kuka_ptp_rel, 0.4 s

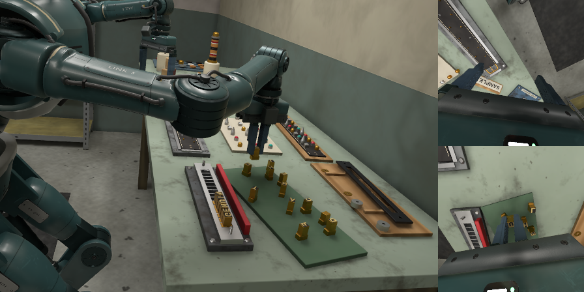R joints 83 18 -75 73 -100 100 -46, 543 -80 872, 0 0 -100, 99 17 0, 13. L joints 94 89 -78 121 -82 104 -103, 329 400 934, -1 0 -100, -70 71 0, 110. Torso joints 289. Base. Camera 237 -886 1201, 24 90 -36, 97 -20 14

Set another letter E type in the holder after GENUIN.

R: PTP_REL {A1 -3.04, A2 18.68, A3 3.09, A4 23.07, A5 3.81, A6 2.18, A7 9.02}
R: GRIP(8.3)
L: PTP_REL {A1 -0.03, A2 0.05, A3 -0.02, A4 -0.04, A5 -0.01, A6 -0.05, A7 -0.09}
